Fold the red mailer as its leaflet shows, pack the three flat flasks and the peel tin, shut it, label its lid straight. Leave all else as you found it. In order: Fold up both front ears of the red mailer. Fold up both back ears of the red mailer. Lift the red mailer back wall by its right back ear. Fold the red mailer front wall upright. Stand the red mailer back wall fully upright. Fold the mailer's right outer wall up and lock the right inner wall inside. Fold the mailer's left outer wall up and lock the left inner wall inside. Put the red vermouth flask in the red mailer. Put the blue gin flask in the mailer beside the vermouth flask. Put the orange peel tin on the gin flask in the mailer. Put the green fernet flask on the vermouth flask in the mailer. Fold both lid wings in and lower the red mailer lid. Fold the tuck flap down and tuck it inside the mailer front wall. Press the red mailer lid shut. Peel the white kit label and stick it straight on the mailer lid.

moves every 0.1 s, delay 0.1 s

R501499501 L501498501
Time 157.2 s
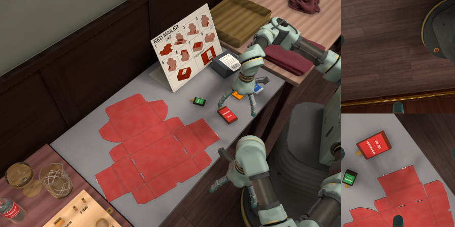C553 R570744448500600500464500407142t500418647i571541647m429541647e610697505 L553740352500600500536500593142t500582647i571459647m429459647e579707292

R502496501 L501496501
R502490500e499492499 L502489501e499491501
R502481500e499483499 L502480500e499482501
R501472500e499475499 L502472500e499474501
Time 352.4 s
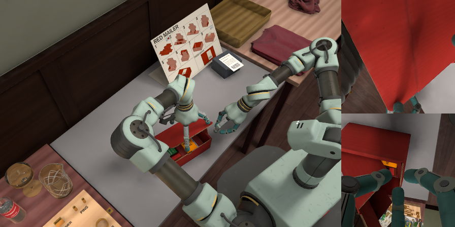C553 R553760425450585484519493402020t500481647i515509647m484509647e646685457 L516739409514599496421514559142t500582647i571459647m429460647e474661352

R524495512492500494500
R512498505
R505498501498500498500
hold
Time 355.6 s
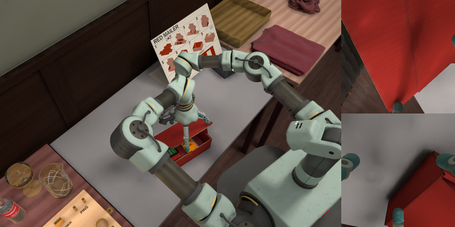C553 R501767459488599491557499418109t500437646i554531646m445532647e572693440 L515739408514599496420514559142t500582647i571459647m429459647e474661352

R473521470501499500500
R483520475501499500500
R491517480
R498513486
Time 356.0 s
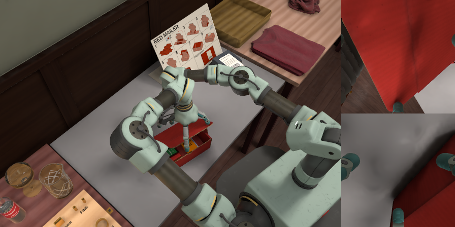C553 R491775449489599492558500419109t500437646i554531646m445532647e563700433 L515739408514599496421514559142t500582647i571459647m429459647e474661352

R501509490
R502505494
hold
hold
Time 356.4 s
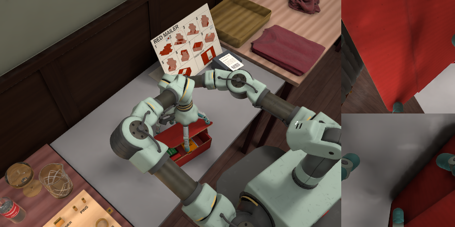C553 R490779445489599492558500418109t500437646i554531646m445532647e563701432 L515739408514599496421514559142t500582647i571459647m429459647e474661352

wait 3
R503498500 Lm500499500
R504497500
R504497500
R504498500
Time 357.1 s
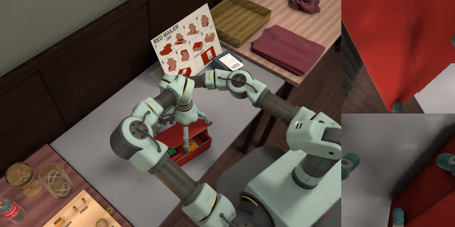C553 R490779446489599492558500419109t500437646i554531646m445532647e563700433 L515739408514599496421514559142t500582647i571459647m429459647e474661352

hold
hold
hold
R503499497 L503503497501501500500
R505499496 L505508494502501500500
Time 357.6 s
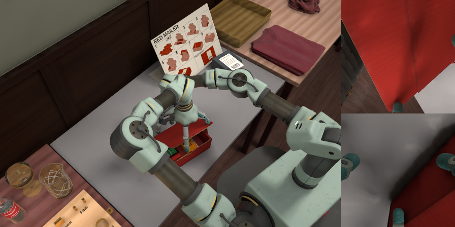C553 R491779446489599492558500419109t500437646i554531646m445532647e564700433 L515739408514599496421514559142t500582647i571459647m429459647e474662352

R506498496 L508515489504502500500
R506498496 L510520486505502500500
L510523485505502500500
L510524487505501499500
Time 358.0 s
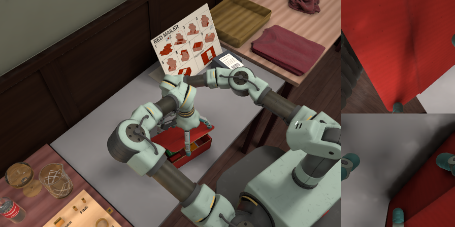C553 R492779445489599492558500419109t500437646i554531646m446531647e565699435 L518746404515599502422511562142t500582647i571459647m428458646e470665349

Ri500501500 L509523488505501499500m501501501
R502499499 L508522490505502500500
Ri500502500 L506517495504503501500
L504512499502504501500
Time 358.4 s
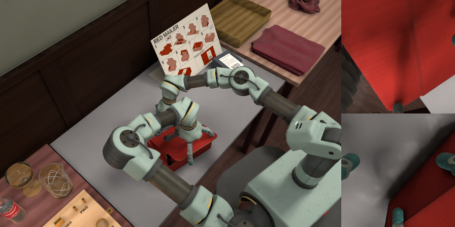C553 R492779445489599492558500419109t500437646i554531646m446531647e565699435 L520754401516599507423508564142t500582647i571459647m428459646e468670349

L501507502502504500500
Rm500501499 L500506503502504500500m502501500
L500506503506503499500
L500507502509503499500i499502500e493508493
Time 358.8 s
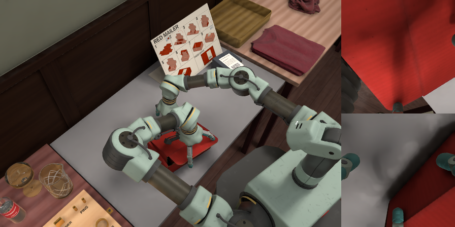C553 R492779445489599492558500419109t500437646i554531646m446531647e565699435 L521757401517598509426506567142t500582647i572456646m429458646e467672349

Rm499502500 L498508503511503499500e491508490
L496508506512503500500i497507502m499500500
Rm499504500 L493506510511502502500
Rm498506500 L491504513510501503500i494510504
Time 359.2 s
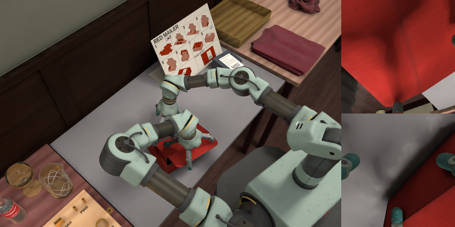C553 R492778445489599492558500418107t500437646i555531647m447527647e565699435 L520760403518596521428499569142t500582647i575451643m430459647e464674345

Ri500503500 L491502515508500503500i492512506
Rm496510499 L491501517506500503500i489514508
Rm494512499 L490502518506500504500i487520509
Ri499506500m493515498 L490502518506500504500i484524511
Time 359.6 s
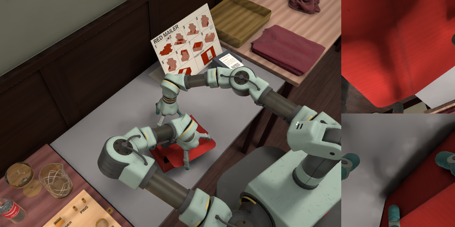C553 R492778447488599493557501418104t500437646i556528647m448520647e565699435 L517761406514595527426492567142t500582647i580445638m429459647e464675346

Ri499507500m492519498 L491504516507499503500i481528513
Ri499508500m491522498 L492505513506497501500i479529513
Ri499508500m491522497 L494508507504495502500i482525510
R503500494500499500500i499507499m493519496 L497508503502494504500i487520506m506502503
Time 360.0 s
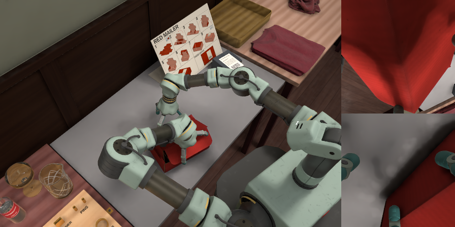C553 R492779446489599492558500418109t500437646i554531647m445529647e565699434 L514763410511593534423487562142t500582647i568463648m423456644e463678345

R503499496i500506499m496514497 L499507500500496506500i492512503m508505504
Rm498510498 L501505500499497506500i498507501m510507505
Ri502504499m499508498 Li502504500m510509506
Rm500506499 Li504501499m511510506
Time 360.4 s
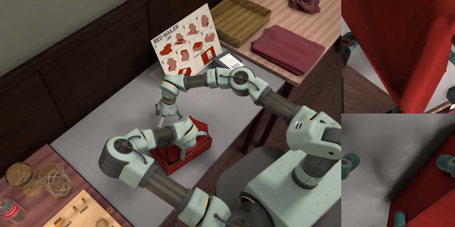C553 R492779445489599492558500418113t500437646i552533647m442537646e565699434 L513765410506594535421483559142t500582647i561474651m425454644e464678348

Ri503503499m501505499 Li506497498m511510506
Rm501504499 Li507495498m511511506
Ri504503499m502504500 Li509493497m511512506
Rm502503500 Li509491496m511513506
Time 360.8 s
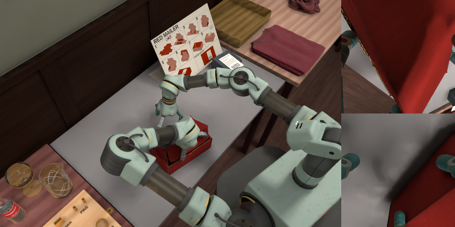C553 R492779445489599492558500418112t500437646i553532647m442536646e565699434 L514766410505594534421483559142t500582647i566471650m427454645e464678349

Ri504503499m503502500 Li504490497m511514506
Rm503501500 Li501492498m511514506
Lm512514505
Rm503501501 Lm512514505
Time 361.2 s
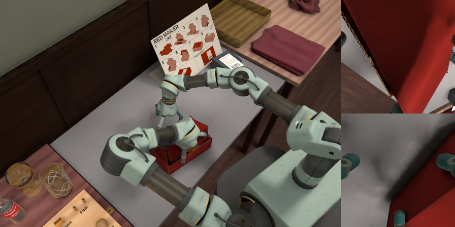C553 R492779445489599492558500418111t500437646i554531647m444535646e565699435 L514766410505594535422482559142t500582647i571460647m427457646e464678349

Ri504504499m503500501 Lm512514505
Rm503500501 Lm510513504
Rm503500500 Lm509513504
Rm502500500
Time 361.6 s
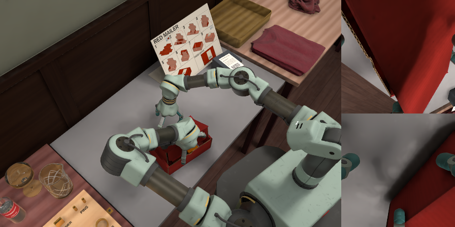C553 R492779445489599492558500419110t500437646i555531647m446534647e565699435 L514766410505594535422482559142t500582647i571459647m431460647e464678349

Rm501499500 Lm508512504
hold
Ri503505498 Lm508511504
Rm500499500
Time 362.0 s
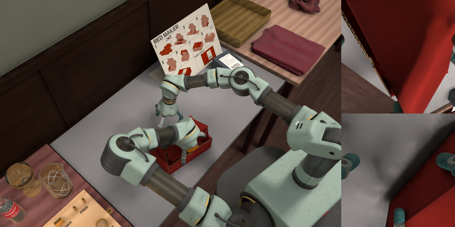C553 R492779445489599492558500419109t500437646i555531647m447533647e565699435 L514766410505594535422482559142t500582647i571459647m430460647e464678349

Rm499499500 Lm507510503
L499500501499498501500
L500502500498499502500e505497507
L501504500497499503500m506509503
L503507499495500504500
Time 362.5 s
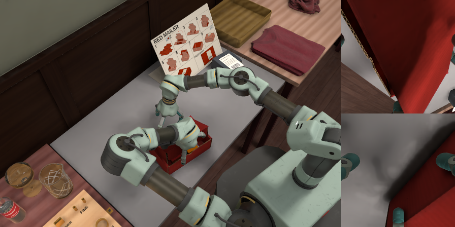C553 R492779445489599492559500419109t500437646i555531646m446532647e565699435 L514767410504594534422482560142t500582647i571459647m431462648e465677350

L504508500495501505500m504507502
Ri503506499 L504510500494501506500m502505502
L503508500495501505500m501503501
Ri503506500 L503507500496501504500m500502500
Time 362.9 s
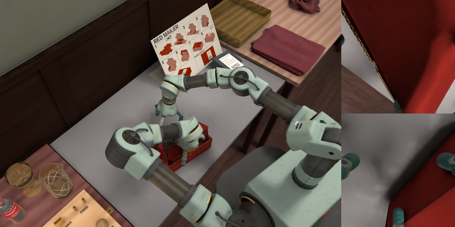C553 R492779445489599492559500419109t500437646i555531646m446532647e565699435 L515770410500596528424481563142t500583646i571459647m434464649e469677356

L503504500m498501500
L502503500m497500499
Lt500497501m496500499
Ri501504499 Lt500496502m496500499
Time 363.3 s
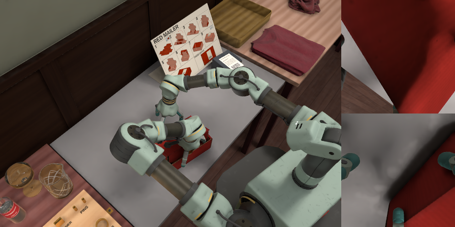C553 R492779445489599492559500419111t500437646i556532647m446532647e565699435 L515771410497596526426480564142t500585646i571459647m434462649e470677357

Ri500504499 Lt500495502m495500498
Lm494501498
L501500500t500494502m494501498
R502495501i500504499 L504498496m494501498
